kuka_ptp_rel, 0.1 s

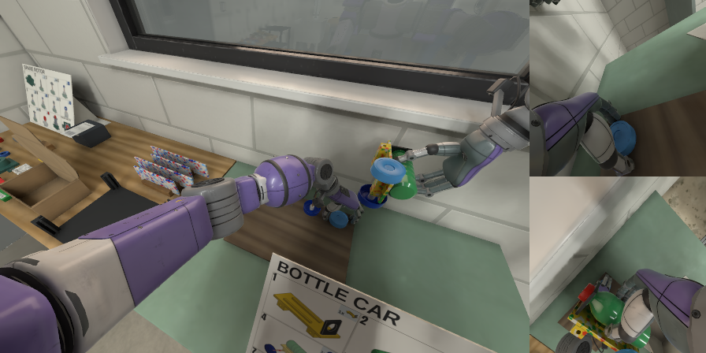R joints 104 57 -81 88 109 -82 123, 513 -199 271, 4 88 -48, -4 -48 -88, 43, tips 16 17 124, 22 75 126, 5 76 125, -12 75 122. L joints 76 -1 -71 45 83 -51 -49, 533 -128 23, 0 -3 -100, -17 98 -3, 72, tips 15 -3 124, 23 -90 125, 7 -91 125, -10 -40 66. Torso joints 491. Base. Camera 132 20 566, 69 18 -71, 25 -97 0

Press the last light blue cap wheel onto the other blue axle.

R: GRIP(27.8)
L: GRIP(64.3)
L: SET_thumb({thumb_x 0.0, thumb_y -5.7, thumb_z 0.0})
L: SET_index({index_x 0.0, index_y 5.2, index_z 0.0})
L: SET_middle({middle_x 0.0, middle_y 5.2, middle_z 0.0})
